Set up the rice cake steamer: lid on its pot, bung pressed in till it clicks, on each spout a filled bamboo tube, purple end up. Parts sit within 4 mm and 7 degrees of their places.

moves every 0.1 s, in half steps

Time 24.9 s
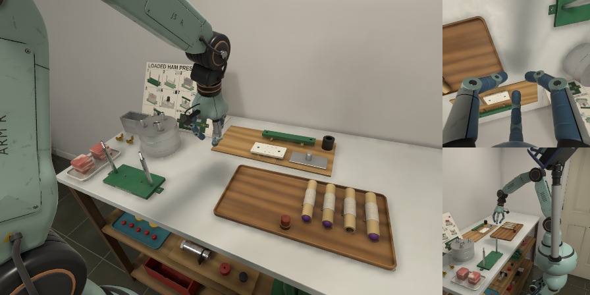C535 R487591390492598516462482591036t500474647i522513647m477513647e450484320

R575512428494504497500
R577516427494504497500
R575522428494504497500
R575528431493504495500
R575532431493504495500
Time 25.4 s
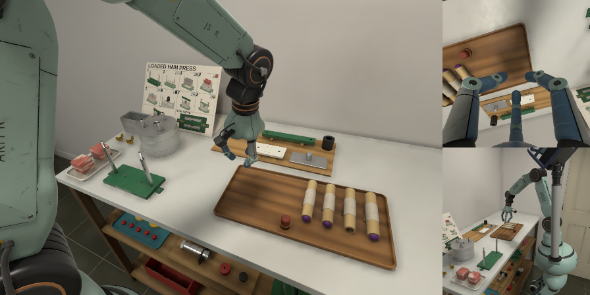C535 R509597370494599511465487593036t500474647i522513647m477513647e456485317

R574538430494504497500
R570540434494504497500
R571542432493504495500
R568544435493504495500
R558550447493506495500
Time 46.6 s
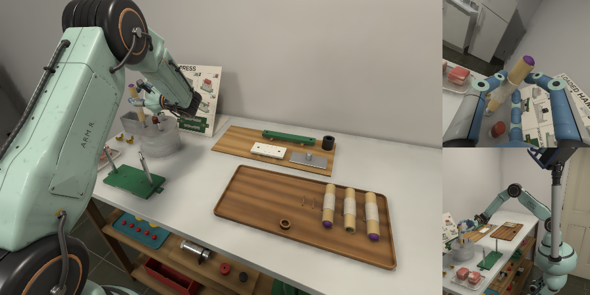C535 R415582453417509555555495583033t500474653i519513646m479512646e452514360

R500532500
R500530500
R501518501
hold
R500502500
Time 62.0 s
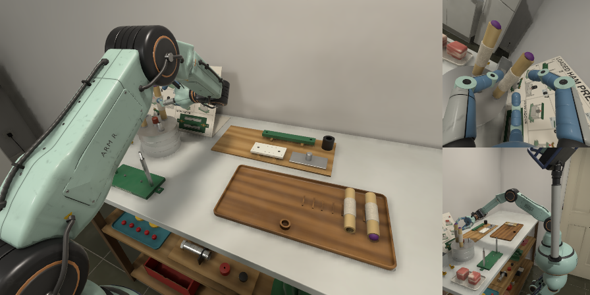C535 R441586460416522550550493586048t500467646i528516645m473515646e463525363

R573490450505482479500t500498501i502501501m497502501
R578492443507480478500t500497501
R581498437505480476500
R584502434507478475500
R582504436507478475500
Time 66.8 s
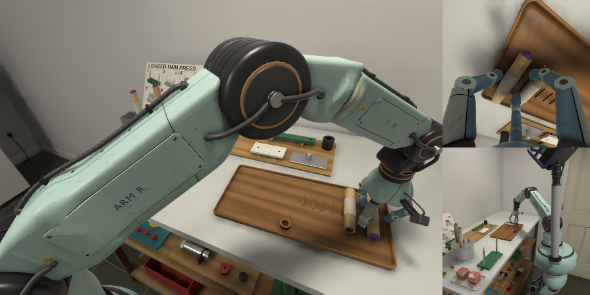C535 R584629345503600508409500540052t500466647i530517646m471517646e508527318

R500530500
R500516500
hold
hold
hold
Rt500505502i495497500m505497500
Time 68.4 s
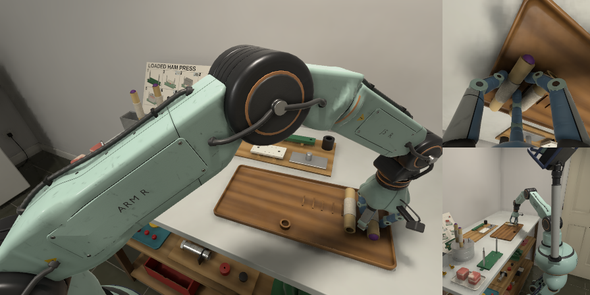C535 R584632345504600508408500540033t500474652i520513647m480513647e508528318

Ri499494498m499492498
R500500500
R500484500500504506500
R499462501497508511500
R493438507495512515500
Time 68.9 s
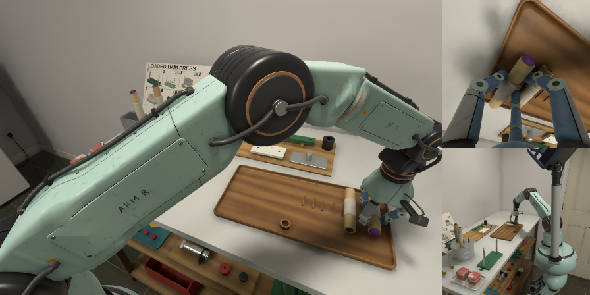C535 R584628345500600507410497543033t500474652i519512646m478511646e508528318

R479424516496514520500
R459422529496516522500
R444426540493516522500
R436430545493516522500
R433432548495516524500
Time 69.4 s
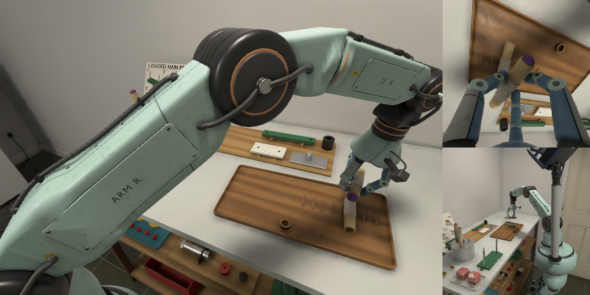C535 R572608353482598503419484557033t500473652i519512646m478511646e504524321

R433434548495516524500
R433432548495516524500
R430434548495516524500
R428438549495516524500
R427444550496516525500
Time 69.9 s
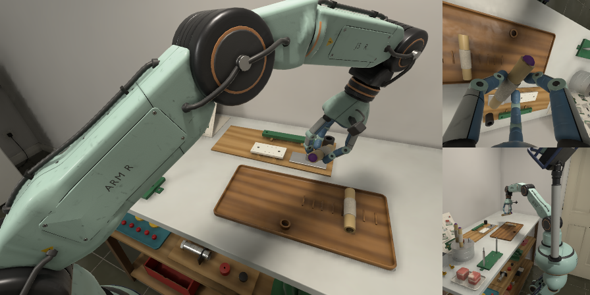C535 R551588367461592502436471571033t500473652i519512646m478511646e499519326

R425450552495518527500
R420454554493520528500
R418464556493518528500
R418474556494518529500
R417480557494520529500
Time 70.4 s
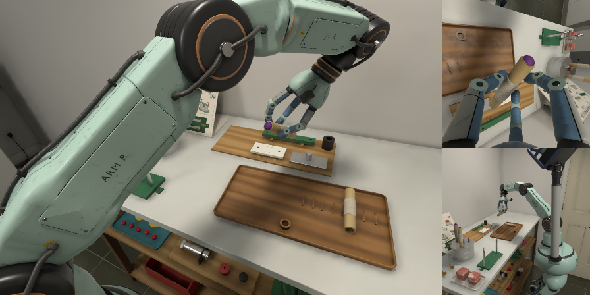C535 R528578382440580506458463583033t500473652i519512646m478511646e493517332

R415488558494522529500
R412494558494522529500
R412498558493520528500
R412498561493520528500
R412498561494522529500
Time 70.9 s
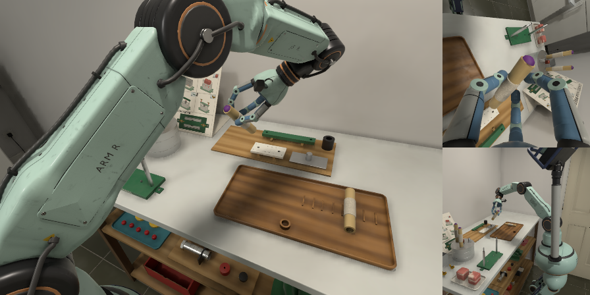C535 R503576398423563514486462591033t500473652i519512646m478511646e487513337

R412496558494522529500
R414494557493522528500
R415492558493522528500
R414490557493522528500
R412488558494522529500
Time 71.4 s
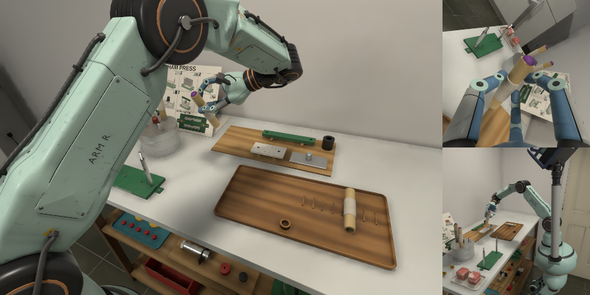C535 R479573414414543527514468594033t500473652i519512646m478511646e479510341

R411486560494522529500
R412486558493522528500
R412484558493522528500
R414484557495522527500
R414490557495522527500
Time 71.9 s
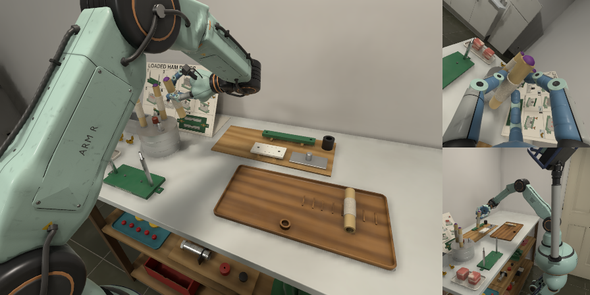C535 R455569430412522542539481590033t500473652i519512646m478511646e469506344

R411494557493522528500
R420500552493518525500
R430504545495516521500
R447508534495514515500
R466506523498510510500
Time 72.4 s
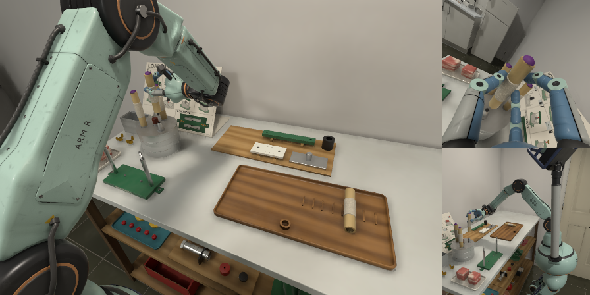C535 R437569442416508554554495584033t500473652i519512646m478511646e461506349

R481504512
hold
hold
hold
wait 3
R500518500494500497500
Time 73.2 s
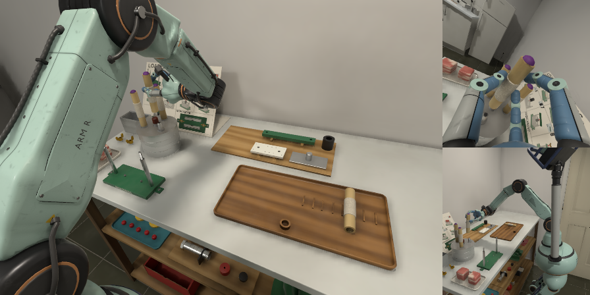C535 R435569443417508555555495584033t500473652i519512646m478511646e459506350

R500536500492500494500
R499542501493500493500
R499538501495500494500
R500532500
R500528500499500499500
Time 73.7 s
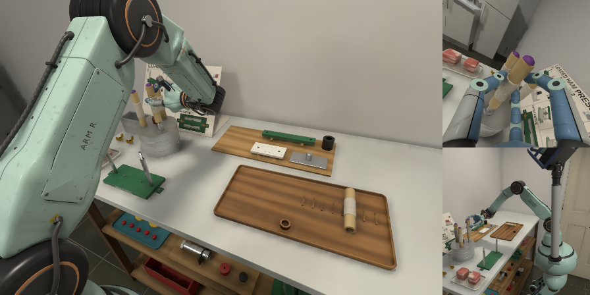C535 R435580443417514554555497584033t500473652i519512646m478511646e460509352

R500528500
R500530500
R500530500
R500528500
R500516500
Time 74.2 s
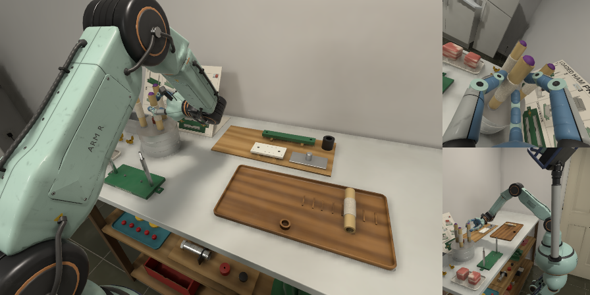C535 R435587443417515554555497584033t500473652i519512646m478511646e462514355

R500506500
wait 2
R500500500t500505499i501500500m500501500
R500498500t500499500i499500500m499500500
Rt500498500i502501500m498501500
Rt500496499i504501500m496501500
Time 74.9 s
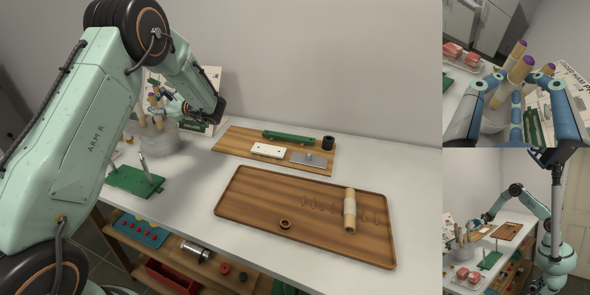C535 R435587443417515554555497584035t500472652i519514646m478512646e462514356

Rt500488497i511504500m490505500
Rt500486495i515508500m486508500
Rt500493496i512506500m491506500
Rt500500497i505502500m498502500
R501500499t500497499i505502500m497502500
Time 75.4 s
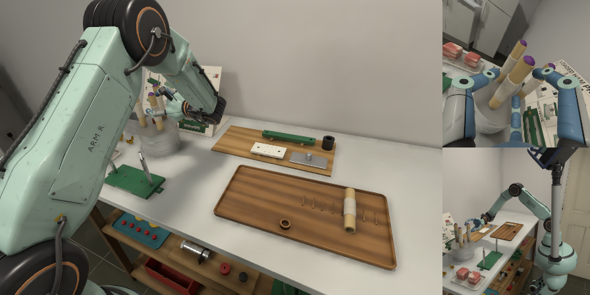C535 R435587443417515554555497584063t500460647i534520646m466519646e462514356

R513498491t500494499i505502500m495503500
R525494483t500494500
R539488475
R551484467m499501500
R558474460
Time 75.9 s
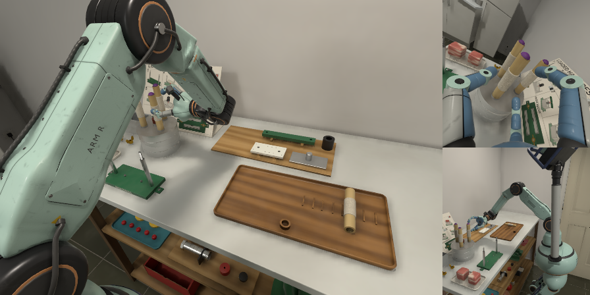C535 R443585438418515555555497584074t500455647i539522646m461522646e466512352

R561466457
R554464461
R544466471
R531472480
R519482488
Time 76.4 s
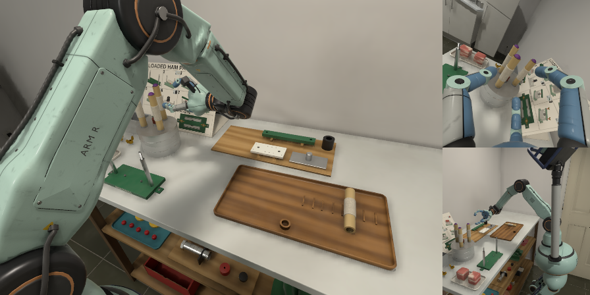C535 R457576429418515555555497584074t500455647i539522646m461522646e470507344

R507490493
hold
R500500500
hold
hold
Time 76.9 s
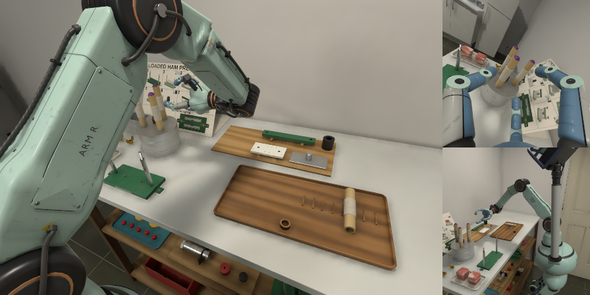C535 R458575428417515554555497584074t500455647i539522646m461522646e470506343

hold
hold
hold
hold
hold
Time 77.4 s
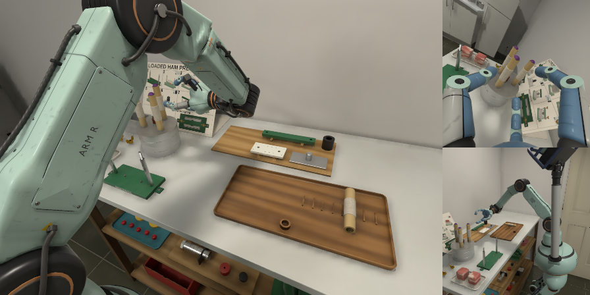C535 R458575428417515554555497584074t500455647i539522646m461522646e470506343

done
